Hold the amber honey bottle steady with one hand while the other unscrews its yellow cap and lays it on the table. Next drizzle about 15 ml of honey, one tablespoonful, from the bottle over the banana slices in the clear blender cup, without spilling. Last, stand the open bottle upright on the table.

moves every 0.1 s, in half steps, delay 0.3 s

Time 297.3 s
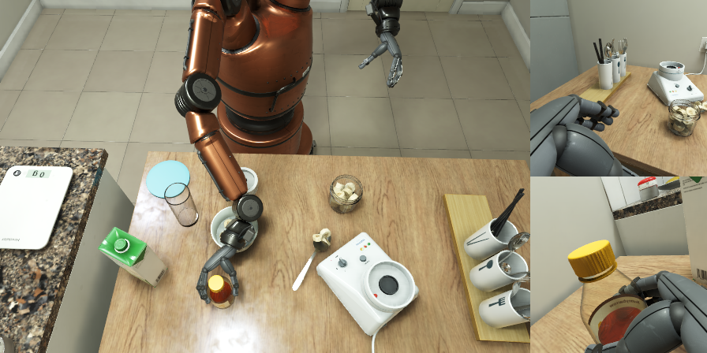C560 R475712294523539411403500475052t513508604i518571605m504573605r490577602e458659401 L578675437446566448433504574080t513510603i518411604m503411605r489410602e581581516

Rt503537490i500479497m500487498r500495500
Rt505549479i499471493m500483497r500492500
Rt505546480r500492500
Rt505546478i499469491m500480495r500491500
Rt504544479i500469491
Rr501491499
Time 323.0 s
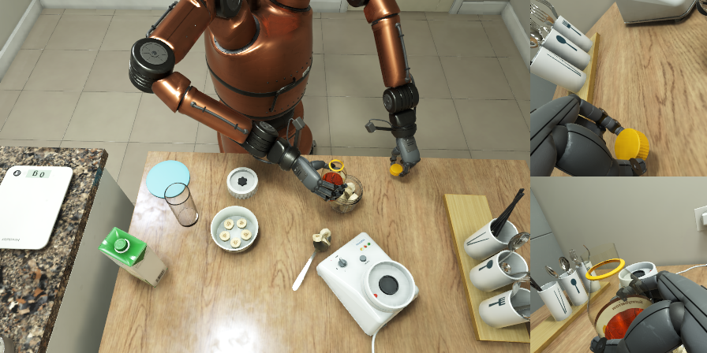C560 R546683357592536512514495401037t512516603i518564604m503567604r489572601e435638406 L597720384500600501459499591017t512482605i513443606m505462552r492463547e566627466

hold
hold
hold
hold
hold
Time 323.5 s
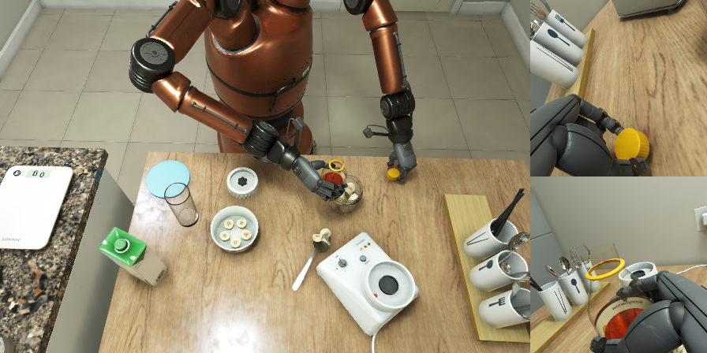C560 R546683357592536512514495401037t512516603i518564604m503567604r489572601e435638406 L597724385500600500459500591017t513482605i513443606m505462552r492463547e567632466

hold
hold
L498502500
L498504500
L500506500
L502506502
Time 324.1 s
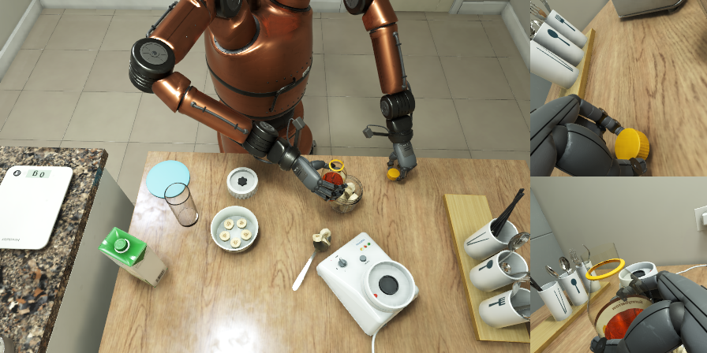C560 R546683357592536512514495401037t512516603i518564604m503567604r489572601e435638406 L597724384500600500459500591017t513482605i513443606m505462552r492463547e566632466

Rt506544480 L500506502
L498504500
L500506500
L500506500
L500506502
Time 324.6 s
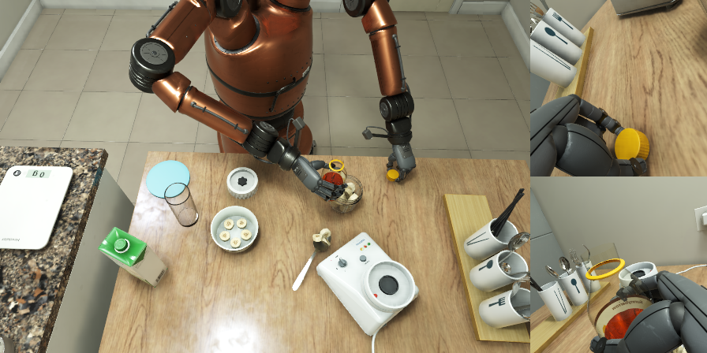C560 R546683357592536512514495401037t513516603i518564604m503567604r489572601e435638406 L597726385500600500459500591017t513482605i513443606m505462552r492463547e567634466

L498506502
L500498500
L500498502
hold
hold
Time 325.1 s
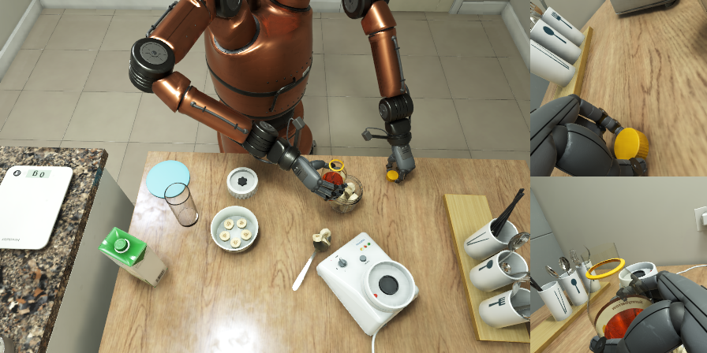C560 R546683357592536512514495401037t513516603i518564604m503567604r489572601e435638406 L597727384500600500459500591017t513482605i513443606m505462552r492463547e566635465

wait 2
Lt502484496i502516495
Lt501492498i501508498
Lt500501500i500499500
L498500500t499502500i500498500
Lt500504500i501496500
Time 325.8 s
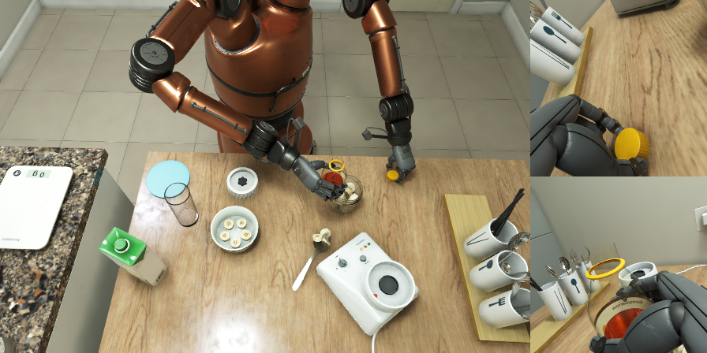C560 R546683357592536512514495401037t513516603i518564604m503567604r489572601e435638406 L597727385500600500459500591017t513482605i513443606m505462552r492463547e567635466

Lt500509500i501489500m500501503r500501502
Li500490500m500501505r500502505
Lt500503500i500494500m500500505r500502505
Lm500500505r500501505
L500484500i500501500m500500505r500501504
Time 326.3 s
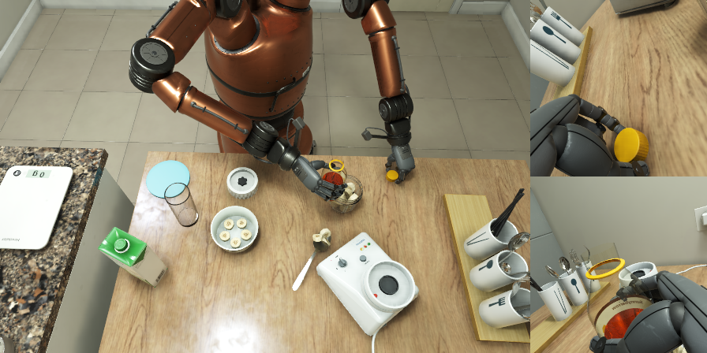C560 R546683357592536512514495401037t513516603i518564604m503567604r489572601e435638406 L597727385500600500459500591025t513488605i513437606m505462553r492464547e566635465

L500462500i499500500m500501504
L497438507498504498500
L493422518494510499500t500501500i500498500r500500501
R498502500497500505500 L488424533487518498500
R498508498492500512500 L484438548483524497500t500502500
